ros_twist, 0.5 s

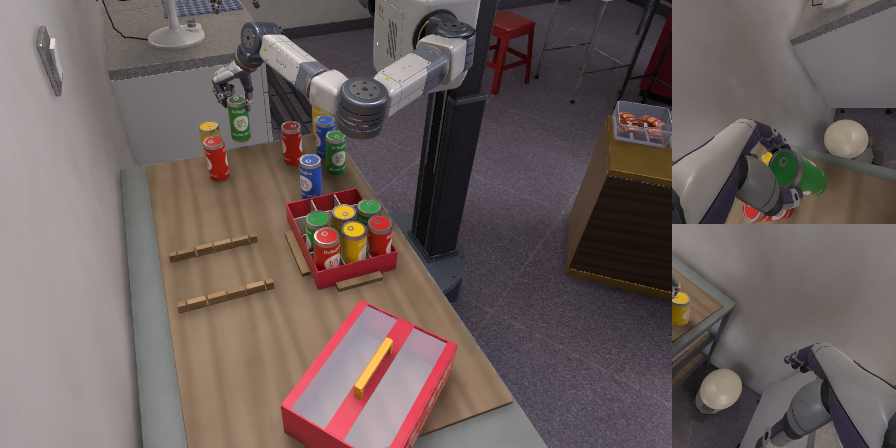R 481 -288 1134, 0 0 -100, 100 0 0, 96, tips 15 -12 123, 21 106 124, 4 106 125, -13 107 122, -28 104 102. L 561 17 995, 0 0 -100, -71 71 0, 45, tips 15 -16 125, 24 -76 125, 6 -76 125, -10 -40 59, -21 -39 54. Camera 736 1254 1649, -26 -71 -66, -94 34 0

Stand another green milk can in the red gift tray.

right_twist: {linear: {x: 0.000, y: 0.000, z: 0.000}, angular: {x: 0.00, y: 0.00, z: 0.00}}
right_gripper: {position: 0.096}
right_thumb: {thumb_x: 0.000, thumb_y: 0.000, thumb_z: 0.000}
right_index: {index_x: 0.000, index_y: 0.000, index_z: 0.000}
right_middle: {middle_x: 0.000, middle_y: 0.000, middle_z: 0.000}
right_ring: {ring_x: 0.000, ring_y: 0.000, ring_z: 0.000}
right_little: {little_x: 0.000, little_y: 0.000, little_z: 0.000}
left_twist: {linear: {x: -0.083, y: 0.180, z: 0.105}, angular: {x: 0.00, y: 0.00, z: 0.00}}
left_gripper: {position: 0.030}
left_thumb: {thumb_x: 0.000, thumb_y: 0.000, thumb_z: 0.000}
left_index: {index_x: 0.000, index_y: 0.000, index_z: 0.000}
left_middle: {middle_x: 0.000, middle_y: 0.000, middle_z: 0.000}
left_ring: {ring_x: -0.002, ring_y: -0.003, ring_z: -0.005}
left_little: {little_x: -0.001, little_y: -0.002, little_z: -0.003}
